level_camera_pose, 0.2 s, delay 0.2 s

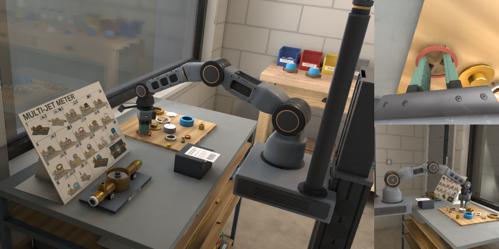R -126 661 1478, 0 100 0, -21 0 98, 26. Base. Camera 694, 4 38 92, 100 -10 0
R468665619500600500479500598026 B500500500

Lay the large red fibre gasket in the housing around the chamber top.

R467662606500600500479500598028
